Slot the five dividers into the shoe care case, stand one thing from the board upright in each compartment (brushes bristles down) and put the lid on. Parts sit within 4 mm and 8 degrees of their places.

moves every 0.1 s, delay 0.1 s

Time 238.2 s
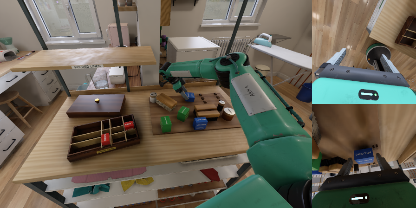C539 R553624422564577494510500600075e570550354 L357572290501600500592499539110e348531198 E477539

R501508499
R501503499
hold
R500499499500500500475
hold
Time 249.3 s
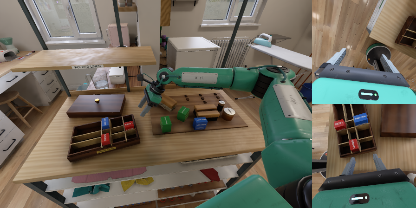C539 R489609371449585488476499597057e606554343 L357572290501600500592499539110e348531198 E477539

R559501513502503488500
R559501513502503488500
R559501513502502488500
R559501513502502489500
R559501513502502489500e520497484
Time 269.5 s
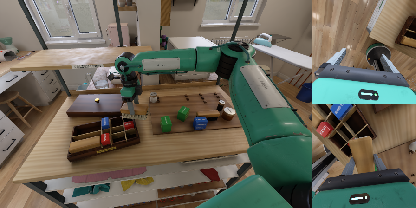C539 R471602364505600495514505599058e558540353 L357572290501600500592499539110e348531198 E477539

R446495493503487503500e448499496
R446495492503487503500e448499493
R446497490502486503500
R446497489502486502500
R448501487502486502500
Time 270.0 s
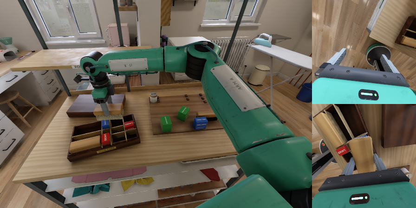C539 R442600360502600499489501599058e531540349 L357572290501600500592499539110e349531198 E477539

R452505486502487502500
R460510486501489501500
R469514488501492501500
R482518492500495501500
R494519496
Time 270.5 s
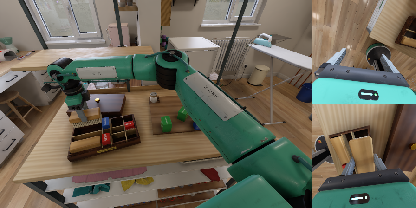C539 R420605353501600501470499596058e513545342 L357572290501600500592499539110e349531199 E477539

R501515499
R502509500
R501503500
R501501499
hold
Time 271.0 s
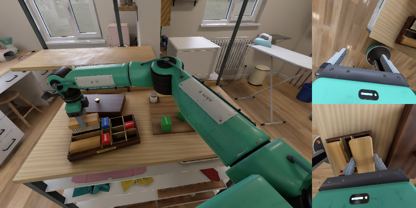C539 R419611353500600500470500595058e512548342 L357572290501600500592499539110e349531198 E477539

hold
R502499499
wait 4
R502498500
hold
R502498499
hold
R502499499
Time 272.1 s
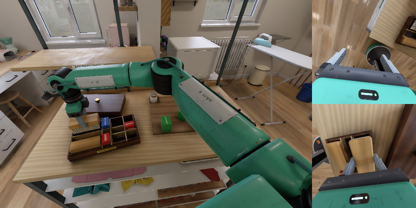C539 R420611353501600500470500595058e513548342 L357572290501600500592499539110e349531198 E477539

R502500499
R501502499500499499500
R500504499
R500505499
R501504499
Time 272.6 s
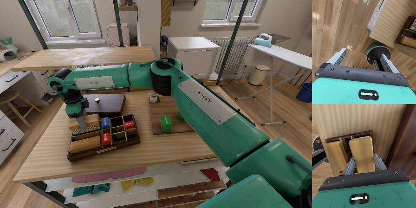C539 R419613353502600500469500595058e512549342 L357572290501600500592499539110e349531198 E477539

R502504499
R502504499
R502505499
R501504499
R501504500
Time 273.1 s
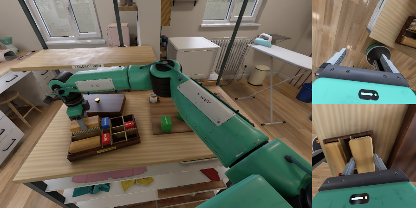C539 R419616352502600500469500595058e512551342 L357572290501600500592499539110e349531198 E477539

R501504500
R502505499
R502505499
R502505499
R501504500
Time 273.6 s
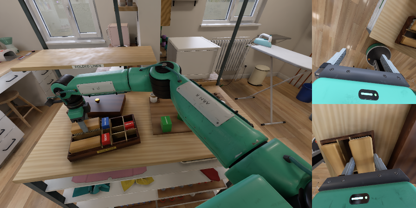C539 R419619353501600500469500595058e511552342 L357572290501600500592499539110e349531198 E477539

R501504499
R501504499
R502504499
R502503500
R501502500
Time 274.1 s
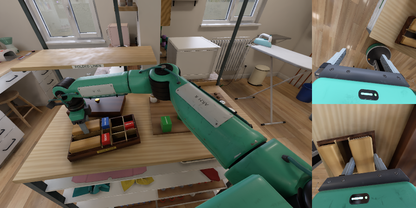C539 R419622352502600501469500595058e511554342 L357572290501600500592499539110e349531198 E477539

hold
R501499499
hold
hold
R502500499500500500510
R502500499500500500506
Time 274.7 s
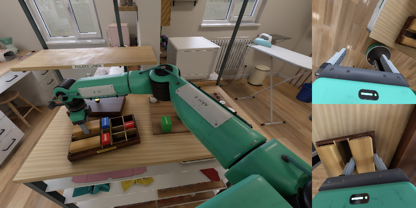C539 R419623353501600500469500595068e511554342 L357572290501600500592499539110e349531198 E477539

hold
hold
R502495499
R502488499
R505481501
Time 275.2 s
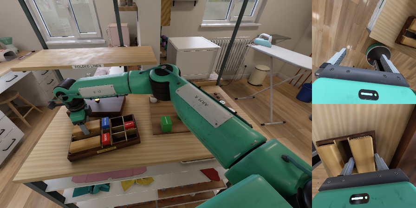C539 R420621352501600500469500595064e511553342 L357572290501600500592499539110e349531198 E477539

R510475505500501501500
R520476513500504504500
R533482523501507508500
R542490530501509512500
R546496532501510514500e565500520
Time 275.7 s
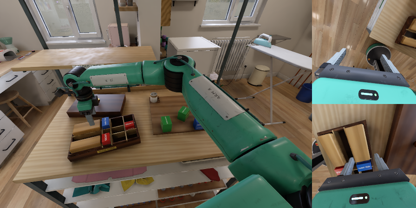C539 R431612362491600502477496597064e530548350 L358572290501600500592499539110e349531199 E477539

R546501531502510514500
R545503531504510515500
R545504530504510516497
R545504531504509516500
R545504532505509516500
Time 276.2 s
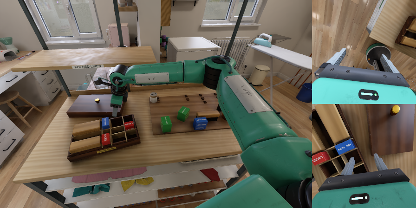C539 R454614378465593512497486599061e565552354 L357572290501600500592499539110e349531198 E477539

R544504532505509517500
R544502533504508517500e558517489
R543501535502508516500e551516487
R542499537501508515500e544515486
R541499539499507513500e535515487
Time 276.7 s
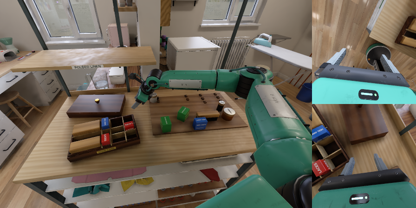C539 R476615397443579524517482597061e594560349 L357572290501600500592499539110e348531198 E477539

R540497540497507511500
R538496540495507509500
R533496536494507505500
R527496532492506500500
R520497525492504496500
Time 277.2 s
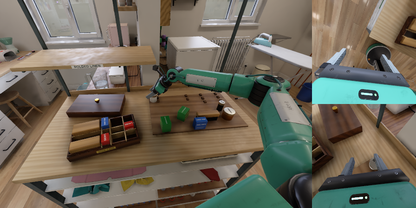C539 R494614416437574524530495595061e602565345 L357572290501600500592499539110e348531198 E477539

R513500516494502494500
R507501508496501495500
R502502503498501497500
R501502500499501498500
hold
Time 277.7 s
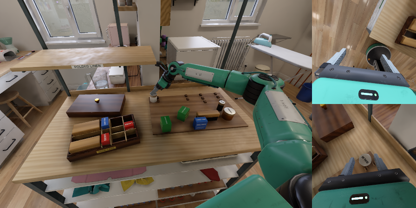C539 R498615421443580520532499595061e598564347 L357572290501600500592499539110e348531198 E477539

R501499499500500500500
hold
hold
hold
R500499499
R499499499
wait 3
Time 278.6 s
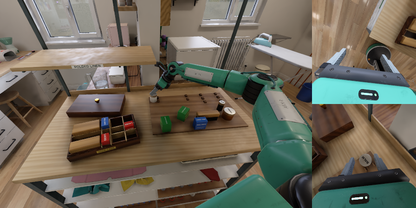C539 R497615421443580520532500595061e598564347 L357572290501600500592499539110e348531198 E477539

R501501500499500498500
R501504500499500495500
R500506500497499491500
R499506499496499488500
R499505500496500486500
R500506500496500486500
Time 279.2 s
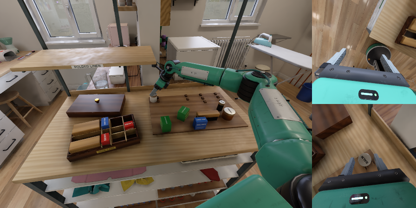C539 R497617421455588515531500595061e590561350 L357572290501600500592499539110e348531198 E477539

R501507500496500489500
R501509500498500492500
R501508500
R501506499500500498500
hold
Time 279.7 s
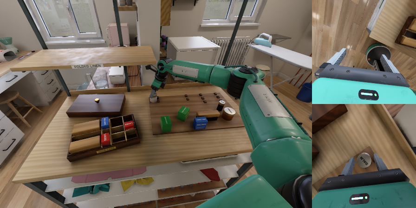C539 R497622422468594511531499595061e583560352 L357572290501600500592499539110e348531198 E477539

R501501499
R501500499
R501499499500500500475
hold
hold
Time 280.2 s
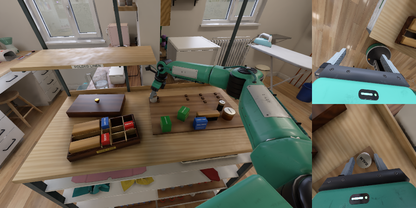C539 R497622422469594511531499595044e583560352 L357572290501600500592499539110e348531198 E477539

hold
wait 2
R502494499500500500490
R503488498500500501500
R507485498499501505500e508495498
R511485499499502509500
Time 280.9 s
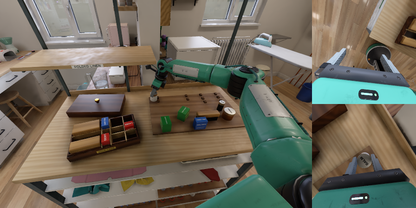C539 R498619421467594511532500595043e585559351 L357572290501600500592499539110e349531198 E477539

R514482498498503513500
R514477494498505514500
R511467486498508514500
R507458478499511512500
R501455470499513507500
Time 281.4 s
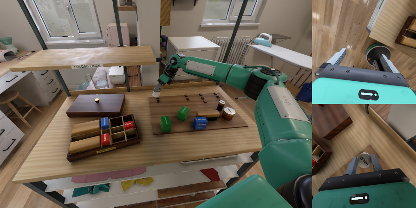C539 R504605416448584514542511590043e602558345 L357572289501600500592499539110e348531198 E477539

R495458465500513503500
R488465460500513499500
R485473457499513496500
R481483455498514494500
R478491453498514493500e485478505
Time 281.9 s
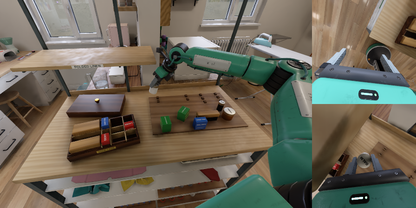C539 R498589397455585527563509577043e607548342 L357572290501600500592499539110e348531198 E477539

R477500452498515492500e478479508
R476504453498515492500e472480510
R476509453497515493500
R477512453497515493500
R478514453497515494500
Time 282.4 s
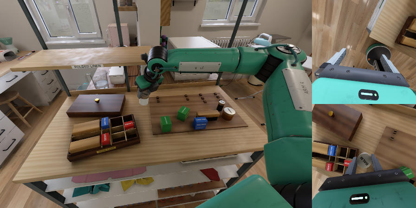C539 R485592373474591533582502557043e592538347 L357572290501600500592499539110e348531198 E477539

R479516453497515495500
R481518455497515496500
R484519458497514497500e460497508
R487519463497512499500e466500506
R490518470498509500500e471502504
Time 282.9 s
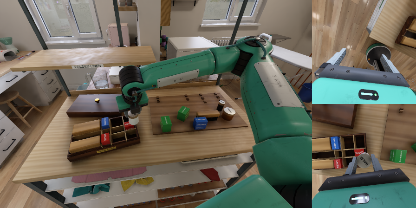C539 R475601351488593534594499535043e572535351 L357572290501600500592499539110e349531198 E477539

R495520481499505500500
R499519492499502500500
R501515497
R502509499
R502504499
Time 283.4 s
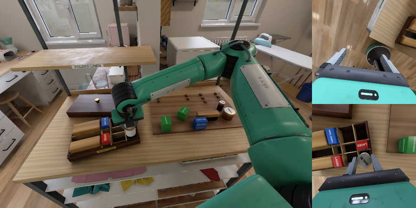C539 R473610346490594533595500531043e566539352 L357572290501600500592499539110e348531198 E477539

R501501499
R501500499
hold
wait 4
R502499500
hold
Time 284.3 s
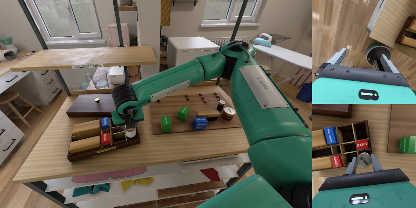C539 R473610346490594533595500531043e567539353 L357572290501600500592499539110e349531198 E477539

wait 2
R501499500
R500500502500500499500
R499501503
R500502502
R501503501501500500500
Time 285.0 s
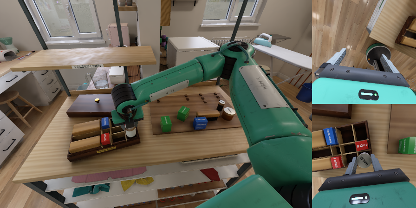C539 R472611347491594533595499531043e566540353 L357572290501600500592499539110e349531198 E477539

R501503500
R501504499
R501504499
R501504499
R501504499
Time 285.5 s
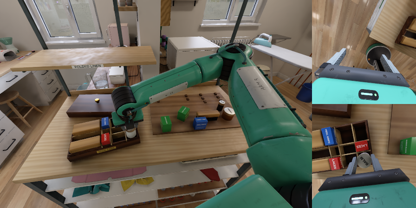C539 R472614347491594534595498531043e565541353 L357572290501600500592499539110e349531198 E477539

R502505499
R502505499
R501505500
R501504500
R501504500
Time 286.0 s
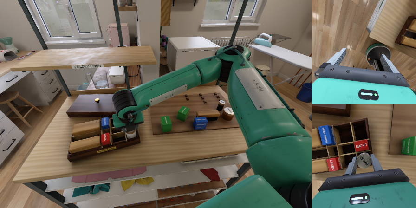C539 R472617347491594534595498531043e565543353 L357572290501600500592499539110e349531198 E477539

R502504499
R502505499
R501505499
R501505499
R501504499
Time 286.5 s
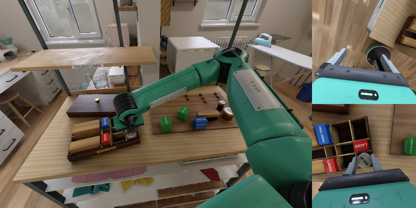C539 R472619347491594534595498531043e564545354 L357572290501600500592499539110e349531198 E477539

R502504500
hold
R501501499
hold
R501499499
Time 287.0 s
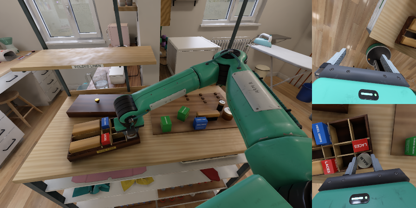C539 R472621347491594534595498531043e564546354 L357572290501600500592499539110e348531198 E477539

hold
hold
R501499500500500500510
R501499500500500500507
hold
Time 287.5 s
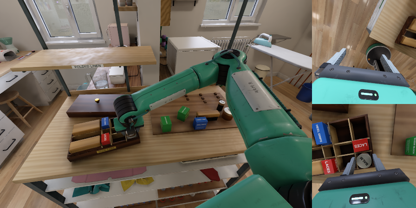C539 R472621347491594534595498531050e564546354 L357572290501600500592499539110e349531198 E477539

hold
R502497499
R503491498e502492499
R506483499
R511476502
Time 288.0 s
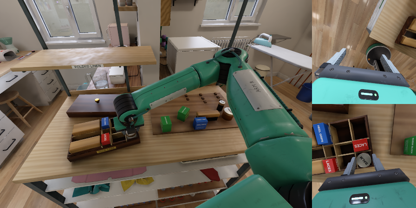C539 R473618347491594534595498531050e565543353 L357572290501600500592499539110e349531198 E477539

R522475508499500500500
R537481514497499500500
R549488519496499499500
R554494521496499499500e558501485
R554497521496499499500
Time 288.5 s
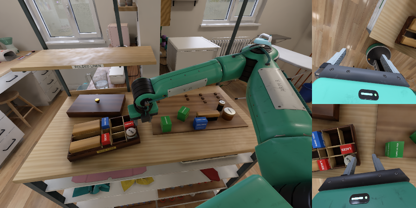C539 R492610355491595529595499532050e588541348 L357572290501600500592499539110e348531198 E477539

R554498520496499499500
R555499520496499498500
R555500521496498498500e546509476
R554500521496498498500e542508475
R554500521496499499500e538509474
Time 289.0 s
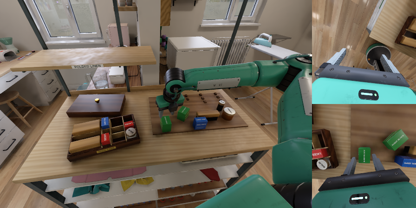C539 R520610366493597522594499535050e615545336 L357572290501600500592499539110e348531198 E477539

R554500521496499499500e534509474
R554500522496499498500
R554499521496499498500
R554499521496499498500
R555499521496499498500
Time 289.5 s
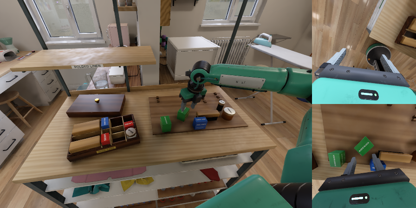C539 R549610377496599513593499537050e632551322 L357572290501600500592499539110e348531199 E477539

R554500522496499498500
R554500522496499498500
R554500521496499498500e510504488
R554500521497499498500e508500489
R552500521497499498500
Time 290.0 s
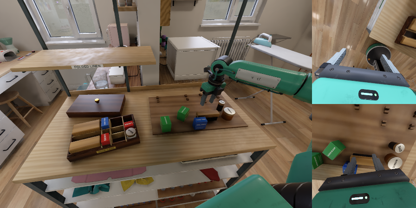C539 R577610389498600505592500539050e639554314 L357572290501600500592499539110e348531199 E477539

R549500519497499498500
R543501517497499498500
R536503514498499499500
R528503511
R520504507500500499500
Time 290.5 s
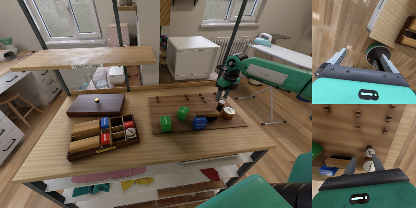C539 R598611397499600500591501540050e640555313 L357572290501600500592499539110e348531199 E477539

R510505504
R503504501
hold
R500500499
hold
hold
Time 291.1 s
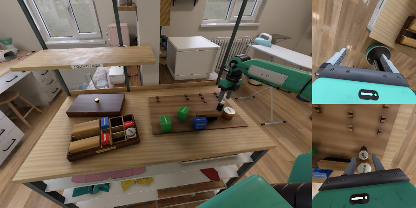C539 R601613398500600500592500540050e640555313 L357572290501600500592499539110e348531199 E477539

hold
hold
R499498499
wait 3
R499504499
R499510499500499499500
R499516498
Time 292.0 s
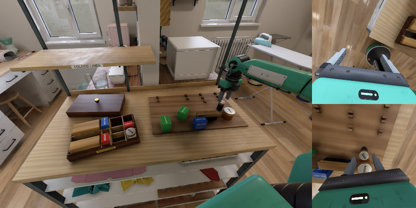C539 R600615399501600500591499541050e640555314 L357572290501600500592499539110e348531199 E477539

R499518499
R499515499500499500500
R500510499
hold
hold
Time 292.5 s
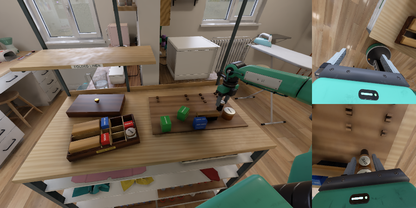C539 R600622398501600500591499542050e639556314 L357572290501600500592499539110e348531199 E477539

hold
R500499499500500500474
hold
hold
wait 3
R501493498500500500490
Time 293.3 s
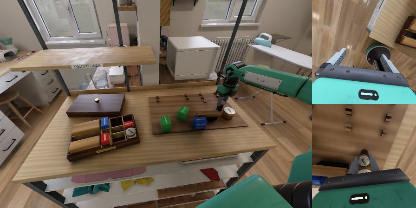C539 R600622399501600500591499542031e639556314 L357572290501600500592499539110e348531199 E477539

R501485498
R501472498
R498463498
R489459494501500500500e498490502
R476462490
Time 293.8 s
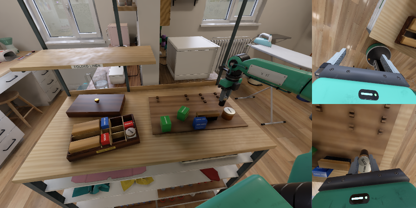C539 R599609397501600500591499542031e640554313 L357572290501600500592499539110e348531199 E477539

R462472485501501501500
R453484481501501501500
R448492479502501501500
R447496479
R447498479501501501500e488491514
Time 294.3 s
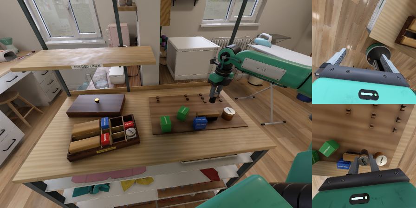C539 R575600389500600504591498540031e637552317 L357572290501600500592499539110e348531199 E477539

R448499479501502501500
R448499479502502502500
R448499479502501502500
R448499479502501501500
R448499479502501501500e474488523
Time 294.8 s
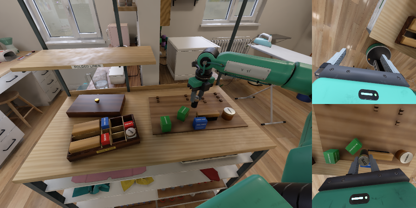C539 R548600379499600507593498538031e628547326 L357572290501600500592499539110e348531199 E477539

R448499479e472486523
R448498480501501502500e467486524
R448499480501502501500
R448498481
R448499481501501501500
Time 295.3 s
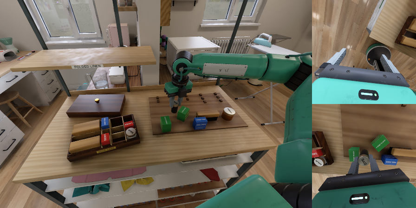C539 R520600369498599510593498536031e611541338 L357572290501600500592499539110e348531199 E477539

R448499482
R447499482500501501500e451489521
R447499483499501500500
R447498484499501500500
R448499484499501500500
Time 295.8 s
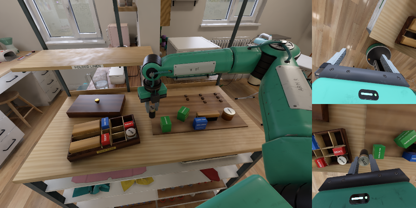C539 R492601360498600509594499534031e586536348 L357572290501600500592499539110e348531198 E477539

R448499485498501500500
R447499485498501500500e443497508
R447499486498501500500e443496504
R447499486498501500500
R449502486497501500500
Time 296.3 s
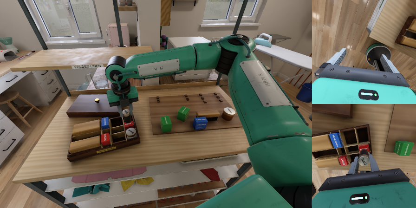C539 R464600352499600505595499532031e558534352 L357572290501600500592499539110e349531198 E477539

R452505487498501499500
R459509489498501500500
R467512491498501500500
R480516495
R491518497499500500500
